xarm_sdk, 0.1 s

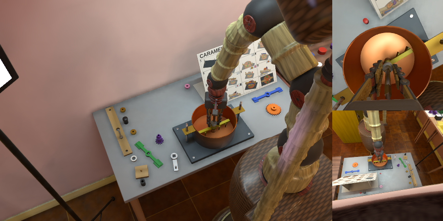R 433 -32 903, -1 1 -100, -67 -74 0, 26. Camera -149 565 2067, 52 -31 -79, -59 -81 -7
arm.set_servo_cartesian([432.6, -32.0, 902.7, 179.9, 0.7, -41.9])
arm.set_gripper_position(169)

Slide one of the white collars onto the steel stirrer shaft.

arm.set_servo_cartesian([431.6, -32.0, 890.2, 180.0, 0.6, -41.9])
arm.set_gripper_position(135)
